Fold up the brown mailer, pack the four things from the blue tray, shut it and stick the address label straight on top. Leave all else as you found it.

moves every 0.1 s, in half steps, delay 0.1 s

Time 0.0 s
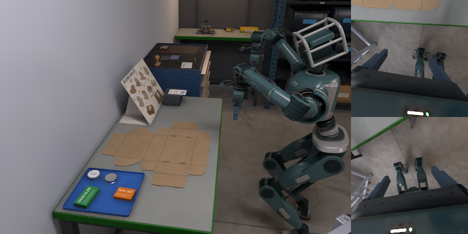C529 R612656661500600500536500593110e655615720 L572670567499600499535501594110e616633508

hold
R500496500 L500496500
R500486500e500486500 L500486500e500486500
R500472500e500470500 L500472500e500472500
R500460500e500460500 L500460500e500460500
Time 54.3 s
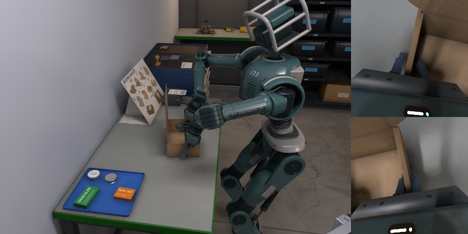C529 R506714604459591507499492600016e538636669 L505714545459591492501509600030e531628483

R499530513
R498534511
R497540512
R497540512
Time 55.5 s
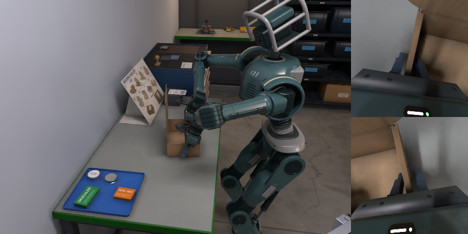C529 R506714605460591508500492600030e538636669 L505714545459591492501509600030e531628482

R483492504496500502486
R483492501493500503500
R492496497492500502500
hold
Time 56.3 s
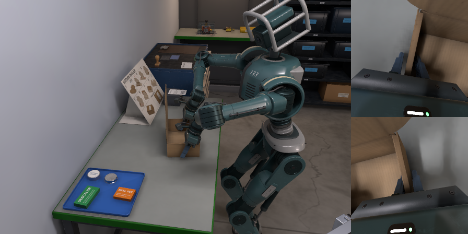C529 R504712604459591503500497600015e539635672 L505714545459591492501509600030e531628482

hold
R498502503
hold
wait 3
R498512506503502499508
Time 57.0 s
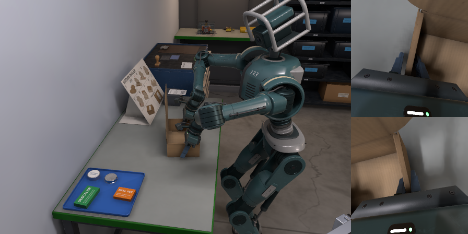C529 R504712604459591502500498600009e539635672 L505714545459591492501509600030e531628482

R499522509506502499500
R500522512513502499500
R500522514517502499508
R499524516519502500500
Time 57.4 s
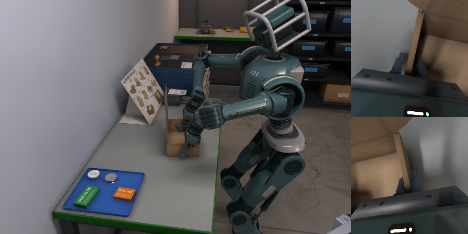C529 R504713604459591503499496600011e539636671 L505714545459591492500509600030e531628483

R499526516517504499508
R499530516515504498508
R499530516511504498510
R500532514510504499506
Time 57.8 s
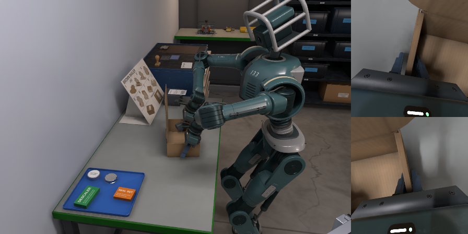C529 R504714605460591509499490600023e537636669 L505714545459591492500509600030e530628483

R498530511
R498534511
R498536511
R498536511
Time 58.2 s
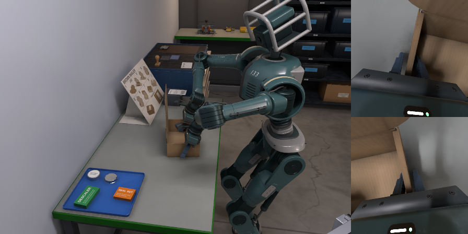C529 R504715605460591511500488599020e537636668 L505714545459591492500509600030e531628483

R498534511503502502510
R497522508498502503500
R498508503493500503500
R496506502495500504500
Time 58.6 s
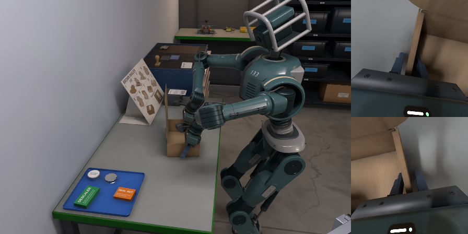C529 R504715605461592508500491600030e538636669 L505714545459591492501509600030e531628482

hold
R497508505
hold
hold
hold
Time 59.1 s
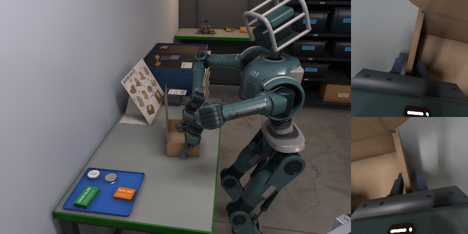C529 R504714605460591508501491600030e538636669 L505714545459591492500509600030e531628482

R498500503497500501516 L498496499503500499516
R500484500494500498500 L497482501506500499500
R502458497489498498500 L496456502511500498500
R507434493488498497500 L498434503512500496500
R515416495490500494500 L501414498509500494500
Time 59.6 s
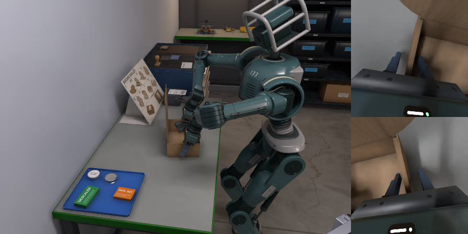C529 R504710605461592504501496600046e539634672 L504710545460592496500505600046e532625479

R522408502493504488494 L506408487505498492532
R517420514491510477500 L507426459504492493500
R509440523484516469500e527466529 L505452429500486496500
R497460531477524457500 L500478400499482497500
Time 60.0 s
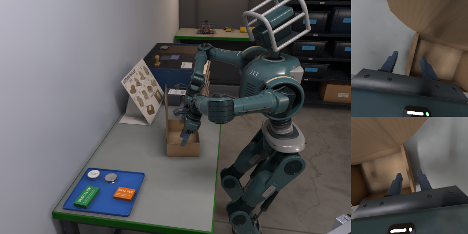C529 R508690606473596497506504600040e545623679 L505690539465594499496499600069e541614467

R488474537472528451500 L497494382501476498500
R486482541470530447500 L486506377501464498500
R486484544468532446500 L478512379501454498500
R486484544469532445500 L465518380504442498500e542514468
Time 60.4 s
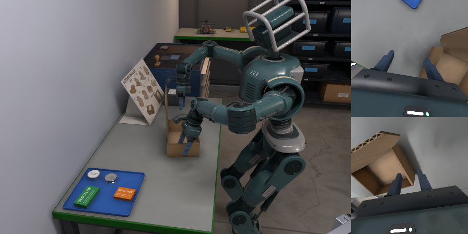C529 R506684615506597478531519593040e550625685 L503689513467594492474499597078e556617451

R486482541471532446500 L457522382505432496500e527506479
R486482541470532447500 L451522383505428496500
R486484541470532447500 L451522383505428496500
R486484541470532447500 L452522382505428496500
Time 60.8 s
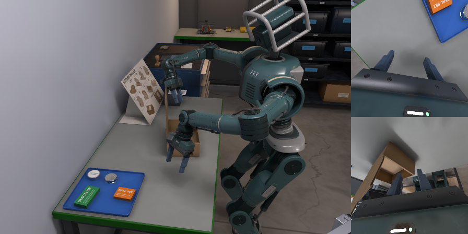C529 R503680624534581452561521577040e550630685 L493693487477596481430497572078e560619448

R486484541470532447500 L452522382505428496500
R486484541471530448500 L451522383505430496500
R486484536472528454500 L452520386505432496500
R490490527481520467500 L455518393504436498500
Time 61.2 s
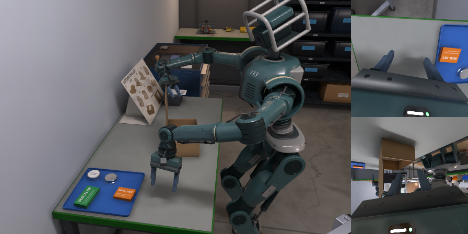C529 R500677632545555429580510559040e549635683 L484698465490597477405498532078e557622450

R494494517488512478500 L460518403504442498500e453514541
R496496510493506488500 L467514422503454499500
L473508445500468500500
L484504469500480500500
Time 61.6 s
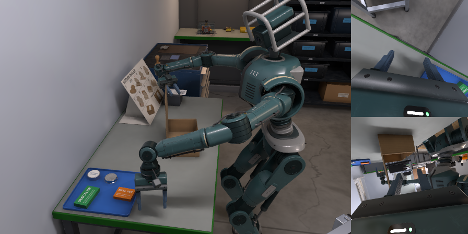C529 R499675636545537419588500548040e547638681 L475702443503598479401500486078e545627460

R501500498500500500500
L498500496
hold
hold
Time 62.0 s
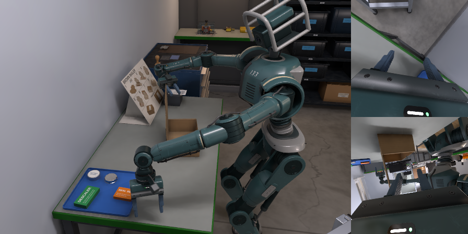C529 R499675636545537419588500548040e548638681 L474702440504598480402500480078e544628462

hold
hold
R502502501
hold
hold
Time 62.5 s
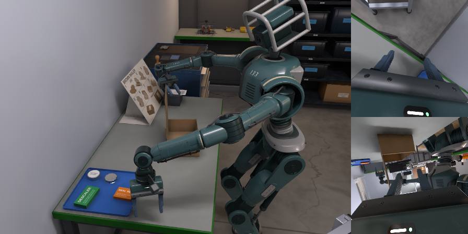C529 R499675636545537419588500548040e548639681 L473702440504598480402500480078e544628461

hold
B500502498
B501505493
B502510486
R498500499 L500502500 B503516479
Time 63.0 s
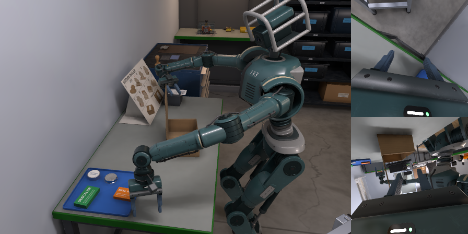C529 R500675637544537418588501547040e549639681 L472702441503598480402500481078e543628461

B503521473
B504525468
B505528463
B506531459
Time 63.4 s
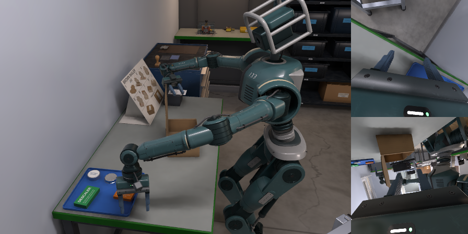C529 R505675637535537414593501538040e558639676 L457702445501598479400500491078e529628458

B507534455
B507536453
B507536452
B507536452
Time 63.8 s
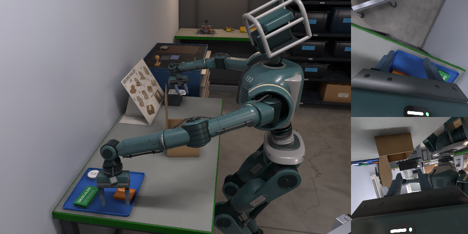C529 R511675636524537410596500526040e567639670 L440702452499598479400500504078e516628456

B507535453
B507534455
B506532458
B505529461
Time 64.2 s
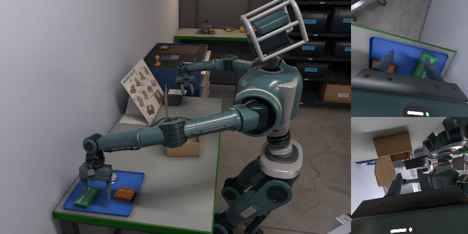C529 R518675635510537408599500511040e581639658 L419702464496598480402500519078e493628456

B505525466
B504521471
B503517478
B502512484
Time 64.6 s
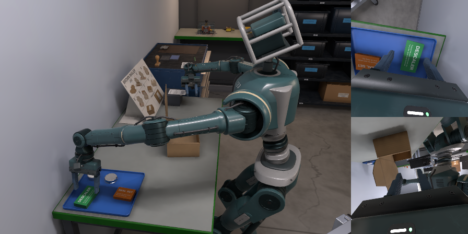C529 R522675634502537407600500503040e586639652 L409702472494598480404500527078e483628458

B501507491
hold
hold
hold
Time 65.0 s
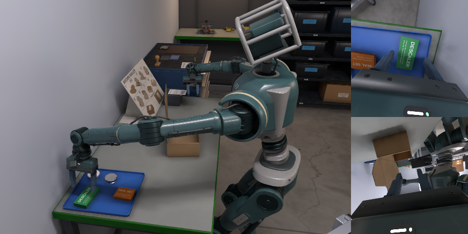C529 R523675633500537407600500500040e588639649 L407702474494598480404500530078e479628459

hold
L506526502500500500497
L510550504500498500500
L508558503
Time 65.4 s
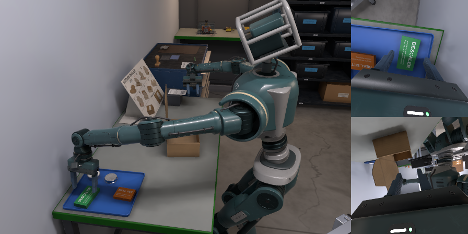C529 R523675634500537407600501500040e588639649 L408706474494598480404500529075e479629459

L503550502500500500497
L502532501
L499514502500500500497
hold
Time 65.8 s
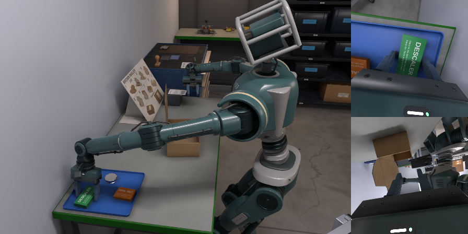C529 R523675633500537407600500500040e588639649 L409715474494598480404500529069e479634461

L500500500500500500497
hold
L500500500500500500497
hold
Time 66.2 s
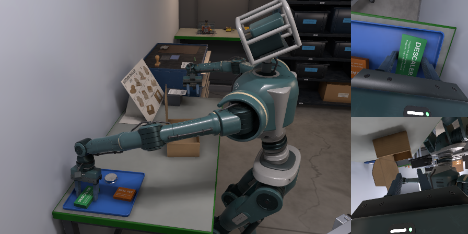C529 R523675633500537407600500500040e588639649 L409715474494598480404500529063e479635461

L500500500500500500497
hold
L500500500500500500497
hold
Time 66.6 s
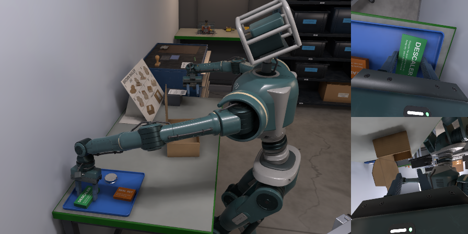C529 R523675633500537407600500500040e588639649 L409715474494598480404500529057e479635461

L500500500500500500497
hold
L500500500500500500497
hold
L500492500
L500476500
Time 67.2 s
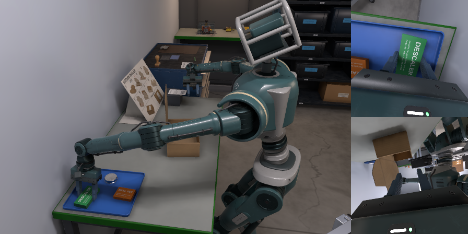C529 R523675634500537407600500500040e588639649 L409715474494598480404500529055e479635461

L500462500
L500454500
L501458498
L500470500
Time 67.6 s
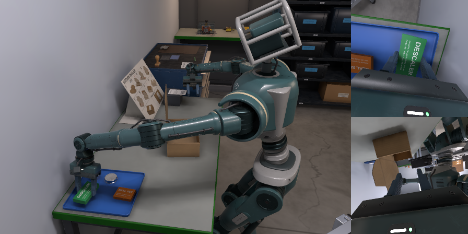C529 R523675634500537407600500500040e588639649 L408708474494598480404500529055e479631459

L500484500
L500494500
hold
hold
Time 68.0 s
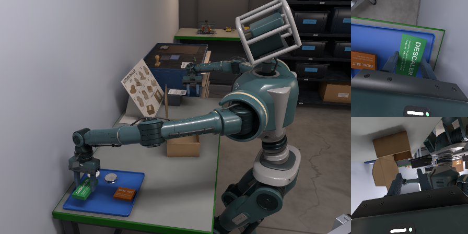C529 R523675633500537407600500500040e588639649 L408704474494598480404500529055e479629457

hold
hold
L502500501
hold
hold
L500500500
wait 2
L526496512500508500500
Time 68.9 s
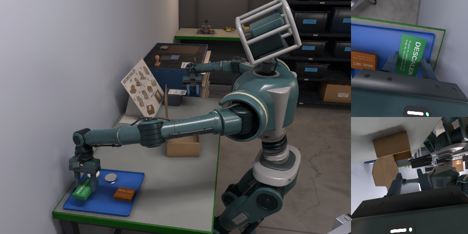C529 R523675633500537407600500500040e588639649 L409704474494598480404500529055e479629457

L554492523500516500500
L578488531500524500500
L594486539501528498500
L607484547501532498500
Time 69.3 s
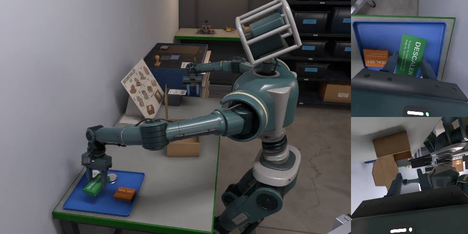C529 R523675633500537407600500500040e588639649 L424702481490598481410500544055e484623444

L619482552500536500500e527480451
L625480554500540500500e524478463
L628480556499540497500e517488473
L626480555499540497500e511496483
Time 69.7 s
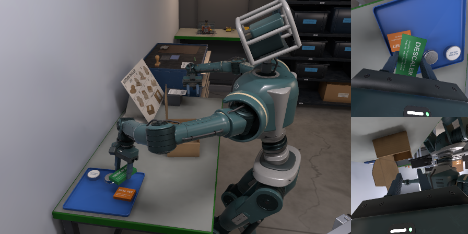C529 R523675634500537407600500500040e588639649 L450697492485598485426500568055e489620435

L626480555501540498500e504492493
L628480553500540500500e496490510
L626480555498540499500e486488526
L625480554498540499500e477486547
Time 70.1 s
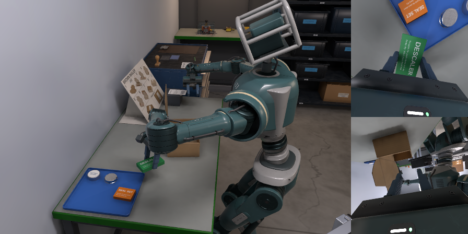C529 R523675633500537407600500500040e588639649 L477693503481598490450499586055e488618436

L624480555499540497500e470482566
L606484565499538497500e462480592
L577488587498538499500e459480621
L548492611498536499500e466484642
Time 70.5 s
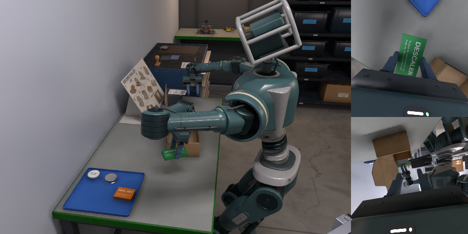C529 R523675633500537407600501500040e588638649 L498690515480598494473500596055e483615448

L525496628500534500500e477492640
L511498635501528498500e492498632
L503502637501520498500e503502625
L497508635500512500500
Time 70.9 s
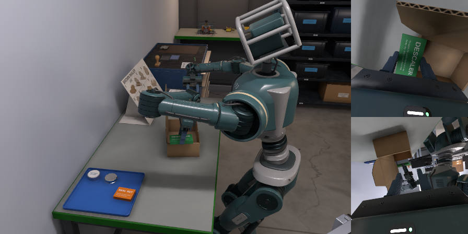C529 R523675633500538407600500500040e588639649 L504689547479598499497501600055e479612485

L492512632
L490514631
L488518627
L490534605
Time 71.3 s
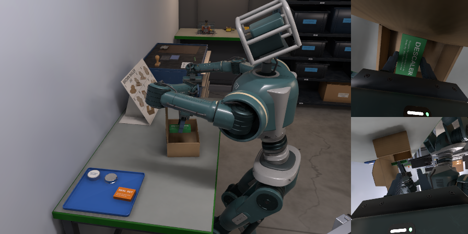C529 R523675633500538407600500500040e588639649 L504692571479598499499501600055e482616503

L493560567
L495582535
L496590514
L498576503
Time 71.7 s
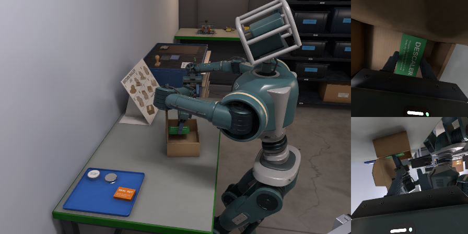C529 R523675633500537407600500500040e588639649 L503708584479598499499501600055e489628517

L498548499
L498524499
L498512499
L500504500500500500513
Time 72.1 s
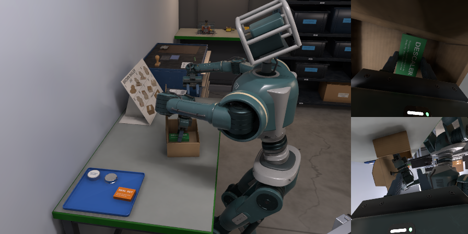C529 R523675633500537407600500500040e588639649 L503715584479598500499500600055e490632518

hold
hold
hold
L500492500
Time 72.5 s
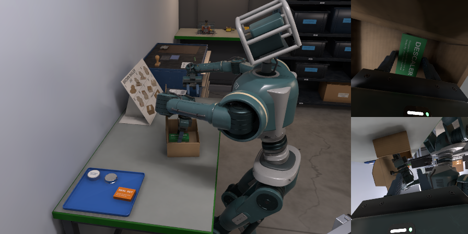C529 R523675634500537407600500500040e588639649 L503715584479598499499500600068e490632518

L500478500
L499450502
L500418500
L501404487
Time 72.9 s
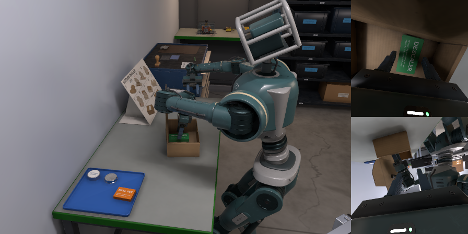C529 R523675634500537407600500500040e588639649 L503705584479598500499500600068e489626517

L503410466
L504434434500500500500
L508464398e467462415
L509484375e468470401
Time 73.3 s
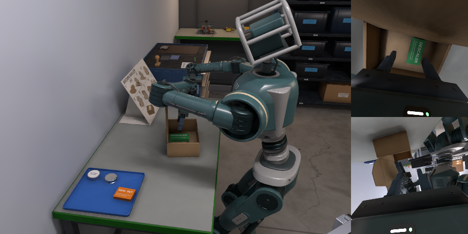C529 R523675634500537407600500500040e588639649 L504690570479598500499500600068e483616504

L508492365e473478393
L506498364498500499512e478486382
L502500363e489492377
L494502364e500498367
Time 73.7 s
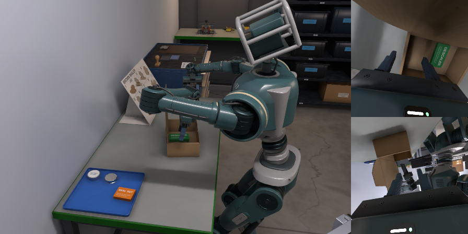C529 R523675634500537407600500500040e588639649 L504689545479598500500500600072e479612486

L491504366e511504353
L475506375501500498500e531512347
L456510391
L429512410498502499500
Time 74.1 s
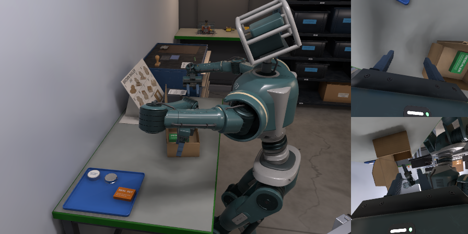C529 R523675633500537407600501500040e588638649 L497689515479598501500499600080e484614446

L402514430498506499500
L383516442500506500500
L379518444499506502500
L386522441499510502500
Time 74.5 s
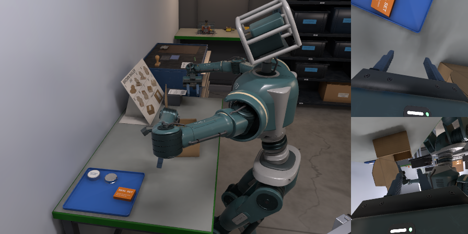C529 R523675633500537407600500500040e588639649 L474693501480598501504500600080e495620427

L393528434499516502500
L400532429500522500500e525512471
L407534426500524500500e520506480
L422530436499522502500
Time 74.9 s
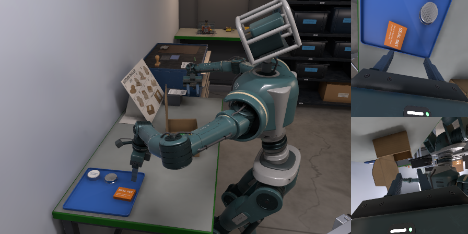C529 R523675633500537407600501500040e588638649 L452699485480598504519499598080e500623421

L445522453499516502500
L468512472501510503500
hold
hold
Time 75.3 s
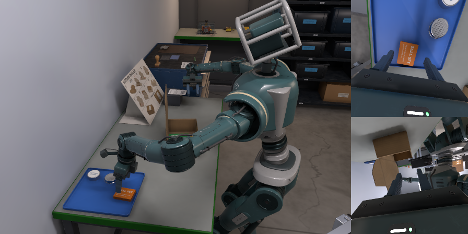C529 R523675633500537407600500500040e588639649 L444702479480598506527500596080e501624420

L500500500
hold
hold
L504526498498500499497
L509552494
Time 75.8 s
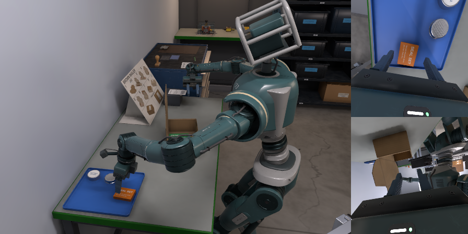C529 R523675634500537407600501500040e588639649 L444704478480598505527500596077e500624420

L506558494500500500497
L502548497e491516506
Re500504500 L500530500500500500497e495516504
L500514500e499508502
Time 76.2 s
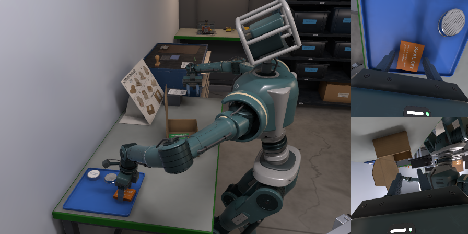C529 R523675634500537407600500500040e588639649 L445715478480598505527500596071e499627422

L500504500500500500497
hold
L500500500500500500497
hold
